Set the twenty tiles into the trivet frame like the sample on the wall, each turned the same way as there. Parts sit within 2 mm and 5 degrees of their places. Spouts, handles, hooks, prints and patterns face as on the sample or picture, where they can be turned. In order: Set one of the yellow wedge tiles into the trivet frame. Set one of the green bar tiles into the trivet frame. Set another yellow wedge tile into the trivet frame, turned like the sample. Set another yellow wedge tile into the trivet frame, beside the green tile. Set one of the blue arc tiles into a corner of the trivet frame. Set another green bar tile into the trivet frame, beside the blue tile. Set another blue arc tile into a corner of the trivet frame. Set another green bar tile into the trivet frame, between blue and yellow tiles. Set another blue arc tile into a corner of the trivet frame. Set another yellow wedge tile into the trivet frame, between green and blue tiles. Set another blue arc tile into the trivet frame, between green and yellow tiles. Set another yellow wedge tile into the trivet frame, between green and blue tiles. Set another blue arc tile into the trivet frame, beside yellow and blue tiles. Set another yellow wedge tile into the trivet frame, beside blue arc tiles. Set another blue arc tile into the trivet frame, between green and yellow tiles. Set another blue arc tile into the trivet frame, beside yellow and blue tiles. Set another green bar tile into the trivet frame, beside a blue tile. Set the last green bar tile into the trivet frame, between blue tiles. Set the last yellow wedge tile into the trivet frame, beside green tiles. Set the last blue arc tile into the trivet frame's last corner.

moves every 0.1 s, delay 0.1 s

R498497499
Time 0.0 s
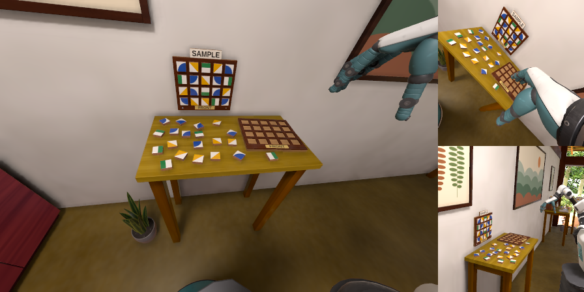C542 R571524316500600500458500591096t515488623i521606624m504606625r487607622l472604602e621529249

hold
Ri501500500r500489501l500498501
Ri502500500m501500500r500458494l502476507
Ri502500500m502500500r502437467l506446496
Rm502500500r503450447l507439468
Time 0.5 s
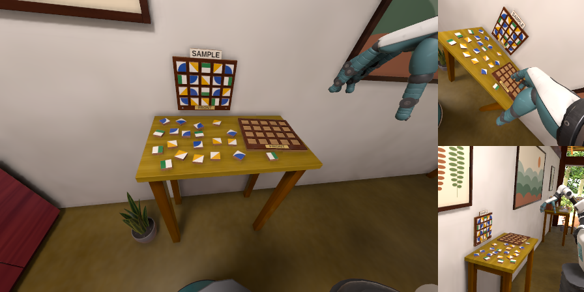C542 R571524316500600500458500591096t515488623i523605624m504606625r487577620l473589608e621528249

R499498499r502477457l505462455
Rl501489465
Rl500500486
Rr500500498l500501494
R499495499r500500498e501501503
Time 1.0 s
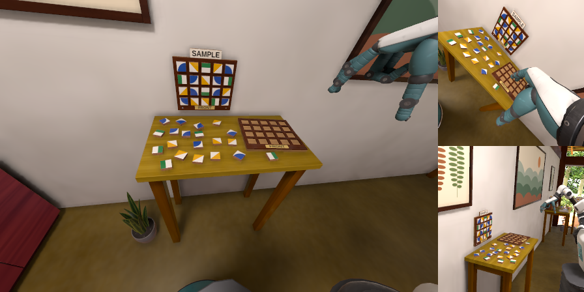C542 R571524316500600500458500591096t515488623i523606624m506606625r490539570l478538563e621529249

R499492498r500500498e501497502
R499487498r500500498e502492501
R499482498501500500500e502488501
R499477498r500500498e503482501
R499474498r500501499e503475498
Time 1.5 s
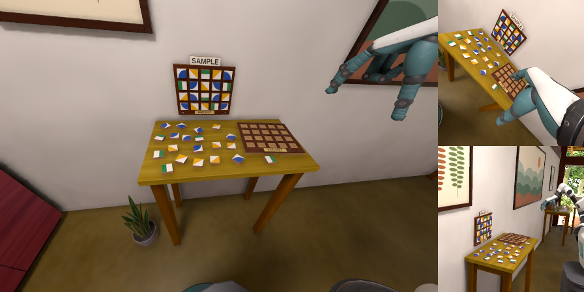C541 R570525318500600500458500591096t515488623i523606624m506606625r490539568l478539560e620530250

R498470499r500501499e500464490
R498469499e499460487
R498470499e499464490
R498473500e502473497
R498473501e502473498
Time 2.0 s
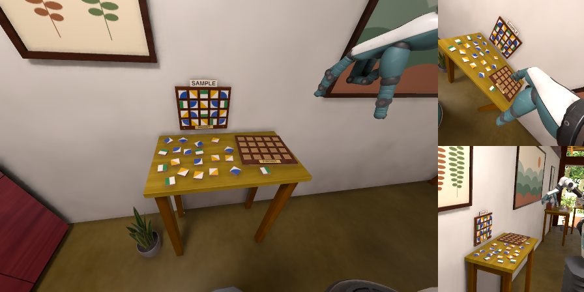C538 R567525325500600500457500590096t515488623i523606624m506606625r490540566l478539560e617525251

R498474501e502475500
R498474500e502475499
R498474500e502475499
R498474500e501473498
R498475500e502476500
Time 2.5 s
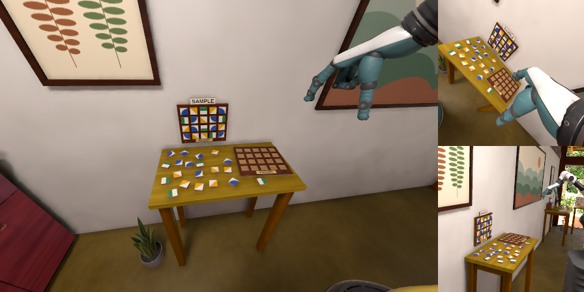C535 R564527331500600501457499590096t515488623i523606624m506606625r490540566l478539560e614523254

R497475501e502476500
R498475501e502475500
R498476501e502477500
R498477501e502479502
R497476501e502478501
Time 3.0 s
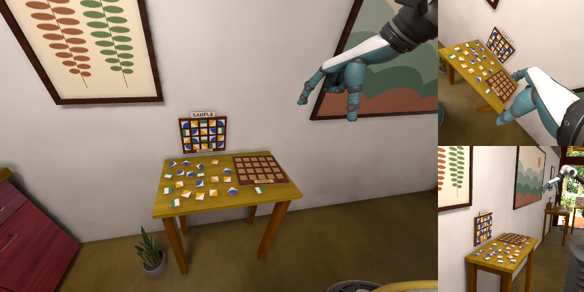C533 R562528335500600500457500590096t515488623i523606624m506606625r490540566l478539560e612521255

R498477501e503480503
R498477500e503480503
R497477501e502480502
R497477501e502479502
R497478501e503481504
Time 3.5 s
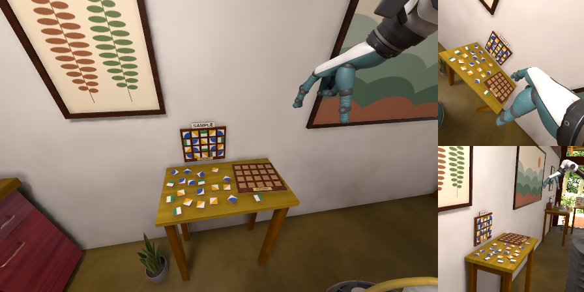C532 R560529338500600501457500590096t515488623i523606624m506606625r490540566l478539560e610520257

R498477501e503481504
R498477501e502479503
R498478501499500500500e502481503
R497479501e503483505
R497479501e505486507
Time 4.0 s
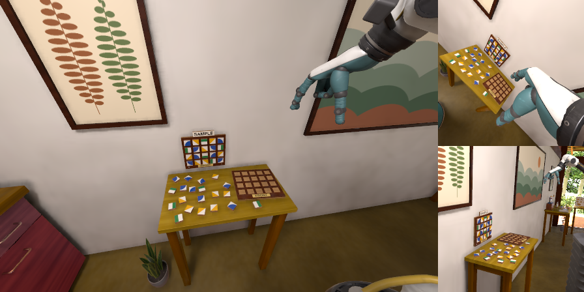C531 R560530340500600500457500590096t515488623i523606624m506606625r490540566l478539560e609519258

R498481501e508493511
R498486501e507497511
R498490502e504499507
R497495501
hold
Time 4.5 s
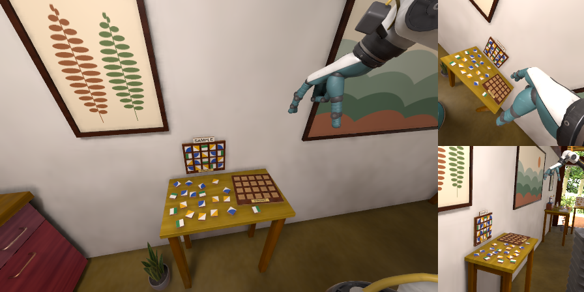C531 R559532341500600500457500590096t515488623i523606624m506606625r490540566l478539560e611522261

hold
hold
hold
hold
R498498501
R497500503
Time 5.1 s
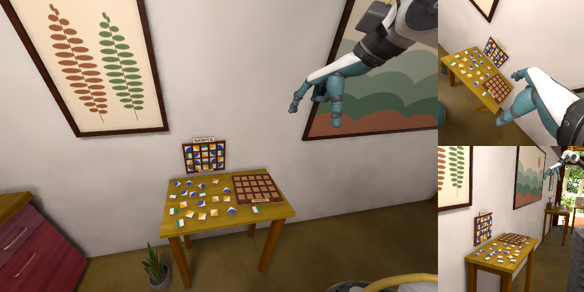C531 R559532340500600500457500590096t515488623i523606624m506606625r490540566l478539560e610521261

R496502506500498499500
R495506509500497499500
R494509512500495499500
R493513516500494499500
R492517519500493499500
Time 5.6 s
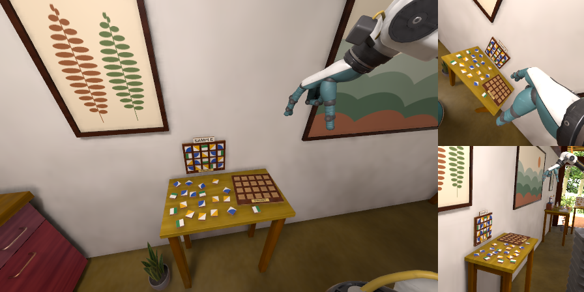C531 R558536344501600500452501588096t515488623i523606624m506606625r490540566l478539560e611523265

R491522522500493499500
R489526524500491500500
R488529525500491500500
R486534525500490500500
R484538525500490500500
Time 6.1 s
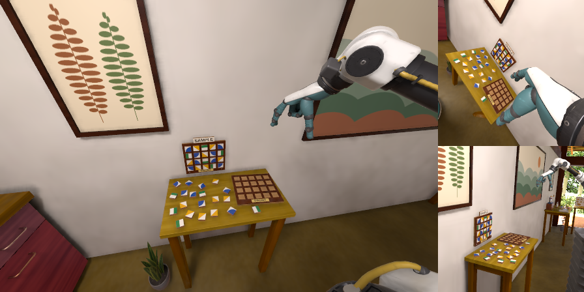C531 R554549355501600500441501580096t515488623i523606624m506606625r490540566l478539560e612534277

R482543525500489500500
R481545524501489500500e493540527
R480549522501489501500e492545527
R478552520501489502500e489549525
R477555517500490502500e488553520
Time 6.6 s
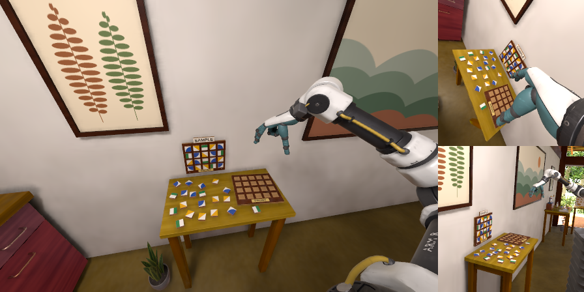C531 R546572366500600500426500568096t515488623i523606624m506606625r490540566l478539560e609553292

R476557513500490502500e486554515
R475559509501491502500
R476559506501492502500
R479557504501493502500
R482553504502494501500
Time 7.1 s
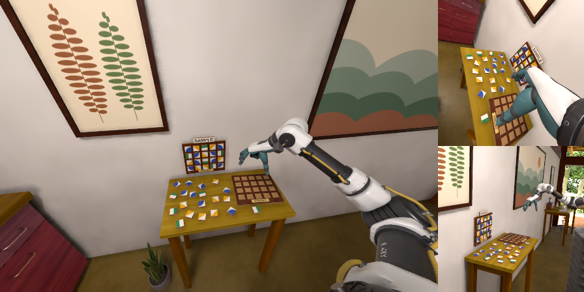C531 R535603371496600500417497555096t515488623i523606624m506606625r490540566l478539560e601581299

R484552502502494500500
R484551499502495499500
R484549496501495498500
R484547493501496498500
R484543492500496499500
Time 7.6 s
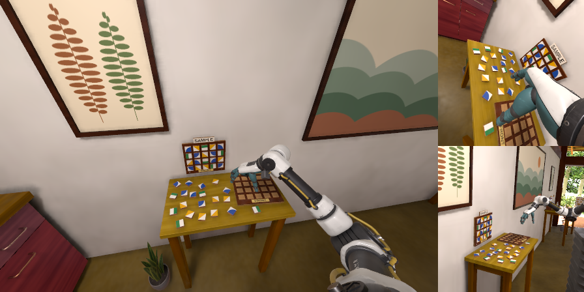C531 R527629372497600502412496547096t515488623i523606624m506606625r490540566l478539560e589605296

R484540490500496499500
R485536489500497499500
R486533488500497498500
R487528488
R488523489500498499500
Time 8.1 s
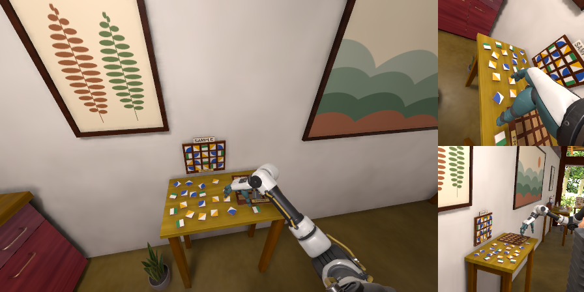C531 R521648367499600501409498542096t515488623i523606624m506606625r490540566l478539560e577621290

R489520490499498499500
R491515492499498499500
R493511493
R496506495
R498502497
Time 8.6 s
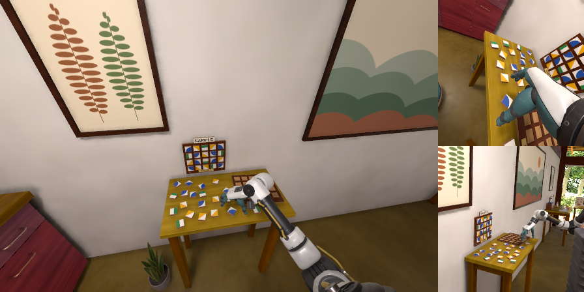C531 R517657363500600500408500540096t515488623i523606624m506606625r490540566l478539560e570627285

R499499499500499500500
hold
hold
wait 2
R498498499
R498497499
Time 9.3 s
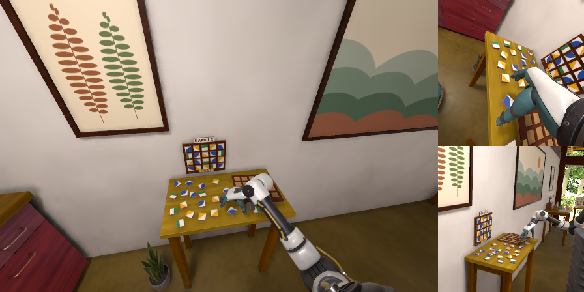C531 R517657363500600500408500539096t515488623i523606624m506606625r490540566l478539560e570628285

hold
hold
hold
B500500502
B500498511
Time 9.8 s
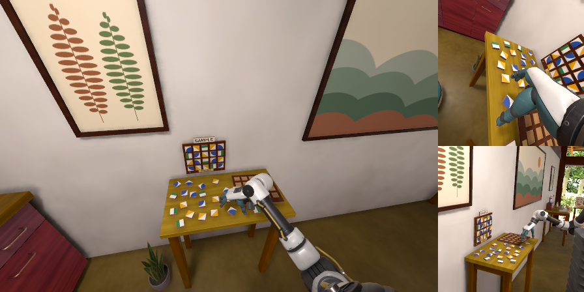C531 R516657363500600500408500539096t515488623i523606624m506606625r490540566l478539560e570628285

B499494526
B499491543
B499489556
B499487565
B498486567
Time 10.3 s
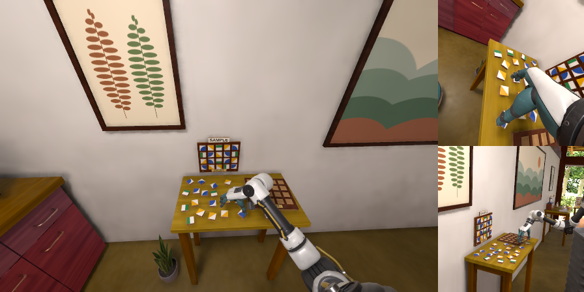C531 R517657363500600500408500539096t515488623i523606624m506606625r490540566l478539560e571628283

B498487564
B499489555
R498498498 B499491542
B499495524
hold
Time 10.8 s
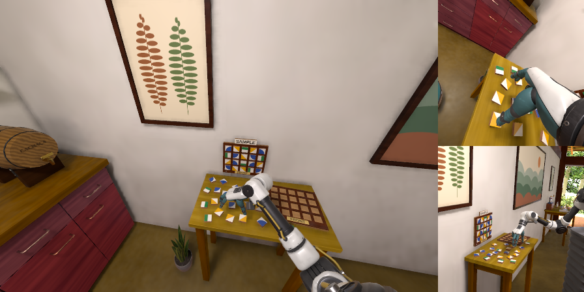C531 R516657362500600500408500539096t515488623i523606624m506606625r490540566l478539560e569628284

hold
hold
hold
hold
R500518502t500503501i500496501m500496500
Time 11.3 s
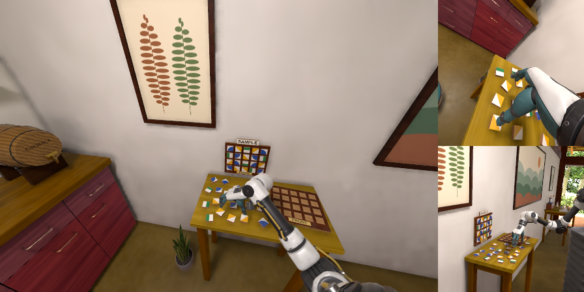C531 R516657363500600500408500539096t515488623i523606624m506606625r490540566l478539560e570628285

R499536504t500512501i500485501m500488500
R497540504m500488500
R497529504t500512500i501489500m500488500
R498515502t500511500i501489500m500488500
Rt500513500i500488500m500488500
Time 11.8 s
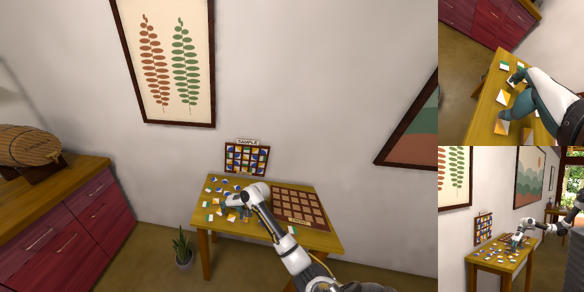C531 R516671364500600499408500539073t515502624i524589626m506592625r490540566l478539560e564631283

Rt500513500i500489500m500488500
Rt500504500i499500500m500499500l501500499
Rt500508499i500498499m500497499r500500498l501500498
Rt500503500i500498500m500496500r500500499l501500500
Rt500501500i500498500m500498500
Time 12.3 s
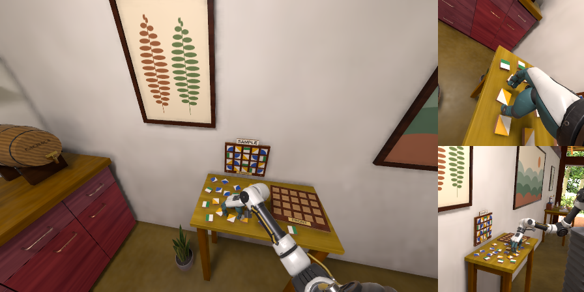C531 R516672364500600500408500539048t515516624i523579625m506580625r490540565l479539559e563632283

Rt500505500i500496500m500496500r500500499l500500499
R500504499t500502500i500499500m500499500r500500501l499500500
R500515499500501500500t500507499i500496499m500496499r500500499l500500499
R499522499t500497500i500501500m501500500r500500501l500500501
R499518499
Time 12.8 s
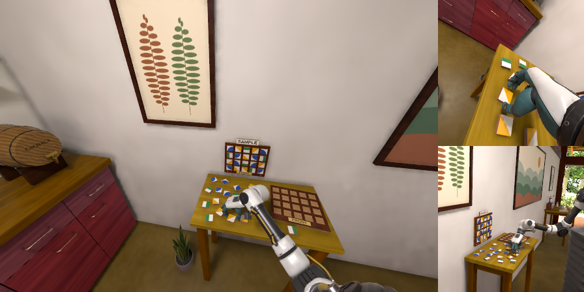C531 R516676364500600500408500540038t515521624i523574625m506575625r490540565l478539559e563632282

R499509500m500501501
hold
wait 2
R499501499
R499502499
hold
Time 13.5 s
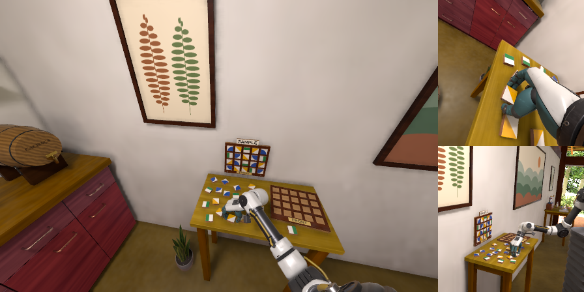C531 R516680365500600500408500540044t515517624i524576625m506576625r490540566l478539560e561633281

R500502499t500501500m500501500
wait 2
R500498499
R500495499
Rt500506500i500497500m500497500r500500499l501500499
R499497499t501511499i500494500m500494499r500500497l501500497
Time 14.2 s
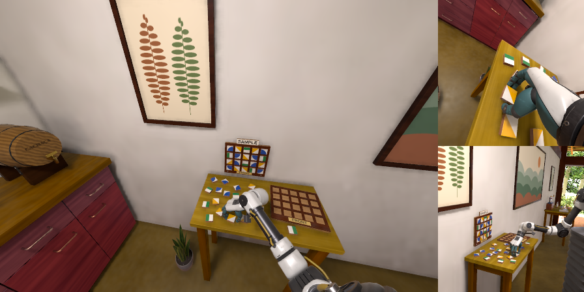C531 R516679365500600500408500540042t515518624i524576625m506576625r490540566l478539559e561633281

Rt500499500i501500500m500499500r500500501l501500500
Rt500503500i500498500m500498500r500501500
R499499499t500508499i499495499m500496499r500501498l500500499
Rt501514498i499493499m500493499r500500497
Ri499494499m500494498r500500497l501500497
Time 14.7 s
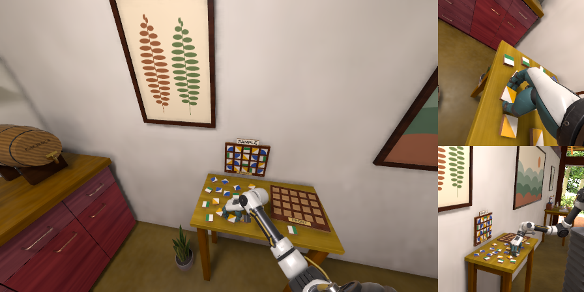C531 R516679365500600500408500540034t515523624i523572625m506573625r490541564l479539558e561633281

Rt501513497i500492499m500493498r500500497l501501497
Rm500492498
Rr500500497l500500498
Rr500501497l500500498
R499493499
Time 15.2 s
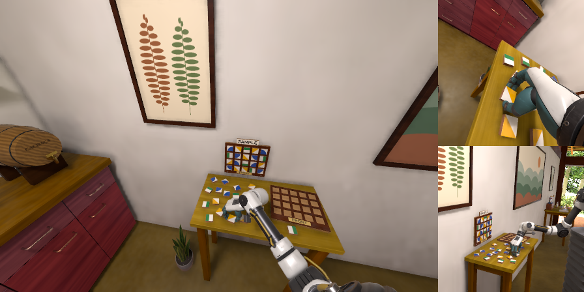C531 R516679365500600500408500540033t515524624i524571625m507572625r490540560l479540554e561633281

R499483499t501514497m499493498r500501498l500501498
R503476501501503500500
R510477505501509500500r499501498
R521481510500515500500
R532482517500519500500l500501499
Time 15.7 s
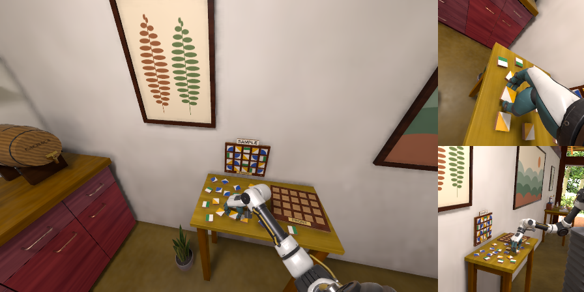C531 R519671366500600500412500547033t515523624i524571625m506571625r490542557l479541552e565631282

R541485521500520500500
R545491523500520500500
R545497523500520500500
R545499524500521499500
R546498524500521499500
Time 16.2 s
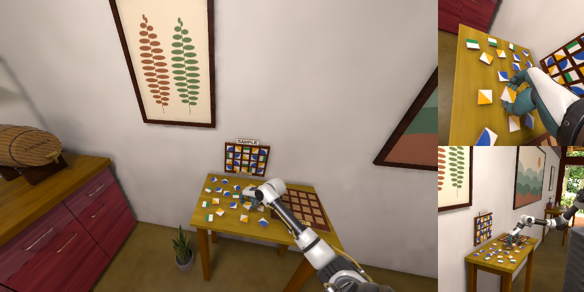C531 R541667378500600500435500576033t515523624i524571625m506571625r490542556l478542551e581622284

R546498523500520500500
R545498523501520500500
R545498523501520499500
R546498524500521499500
R545498524500521500500
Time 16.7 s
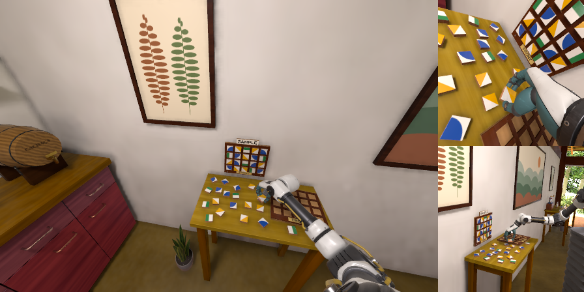C531 R565667390500600500465500594033t515523624i524571625m506571625r490542556l478542551e585616288

R545498523500520500500
R545498523501520499500
R546499523501520499500
R545501523500520499500
R542504522500521499500
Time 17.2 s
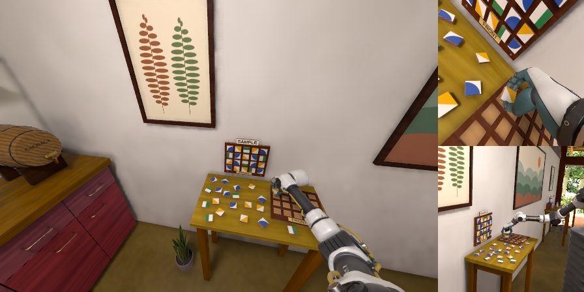C531 R586667401499600500496500600033t515523624i524571625m506571625r490542556l478542551e582613295

R536508519500521499500
R527510514501518499500
R517508509500513499500
R507504503500507499500
R502500500
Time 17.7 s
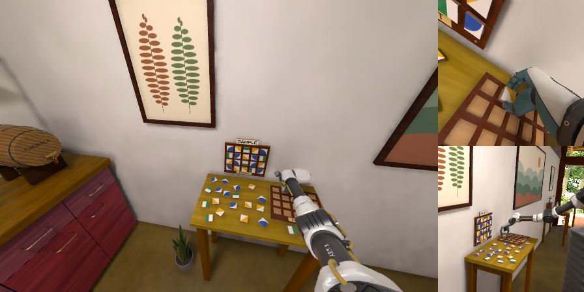C531 R601672409499600500525501597033t515523624i524571625m506571625r490542556l478542551e571607309

hold
hold
R498498497
hold
hold
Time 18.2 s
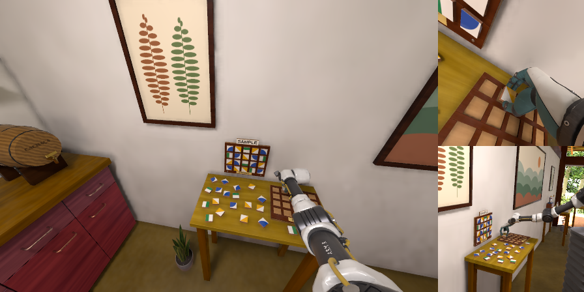C531 R601672409500600500526500596033t515523624i524571625m506571625r490542556l478542551e569606311

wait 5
R498497496
hold
R499496496
hold
hold
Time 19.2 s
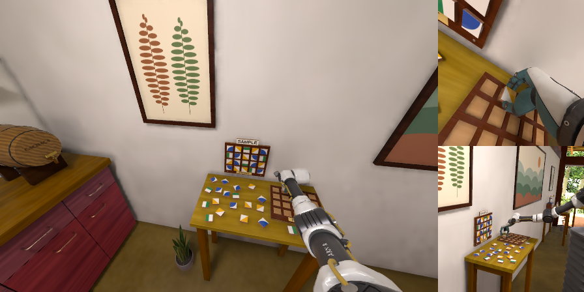C531 R601672409500600500526500596033t515523624i524571625m506571625r490542556l478542551e570607310

hold
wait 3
R499502499
R499507499500501500500
R498509499
R498506498t501511498i499495499m500495499r500501500
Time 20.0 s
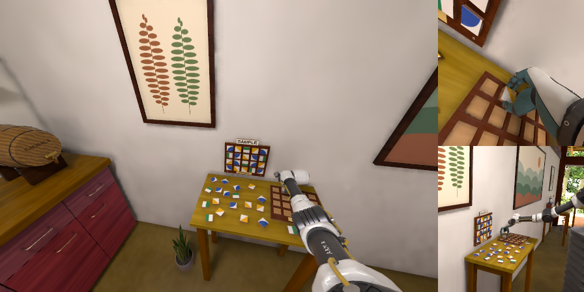C531 R601674409500600500527500596033t515523624i524571625m506571625r490542556l478542551e568606312

Rt500504500i500498500m500498500
R499497497t500499500i500501500m500501500r500499500
Rt500497500i500503500m500503500r500499500
Ri500503500
Rt500498500
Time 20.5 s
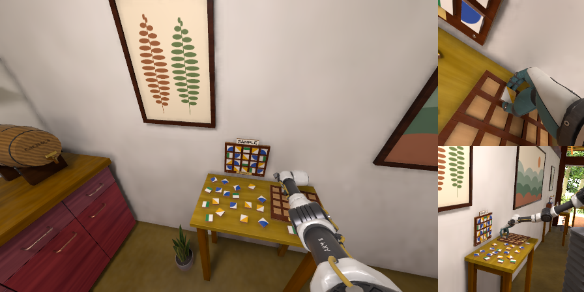C531 R601676409500600500527500596038t515521624i524573626m506574625r490542556l478542551e566605314

R499497497r500499502l500499501
Rr500499506l501498505
R499491497t500499500r500499505l500499504
R499481497l500499503
R497477496501503500500t500497500i500502500m500502500r500500502l500500502
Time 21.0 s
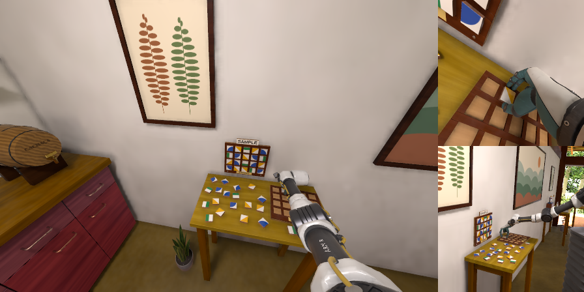C531 R601673409500600500527500596040t515519624i524575626m506575625r490540561l478540555e568606311

R493483493501510500500r500500502
R487490489500516500500r500500502l501500502
R482492487500519500500r500500502
R478492485500520500500r500500502l500500502
R477493484500521500500r500500502
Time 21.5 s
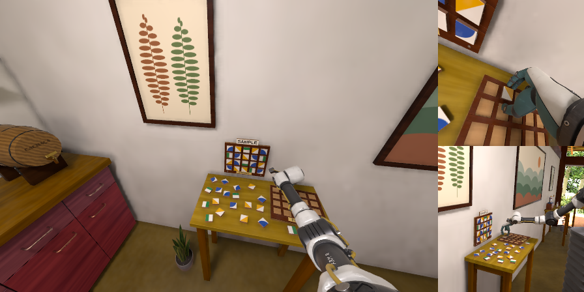C531 R595668405500600500550499586045t515517624i524577626m506577625r490540564l478540558e571614303

R477495484500521501500l500500501
R477497485500521501500r500500501
R477498484500521500500
R477499484499522500500l501499501
R477499484499521500500
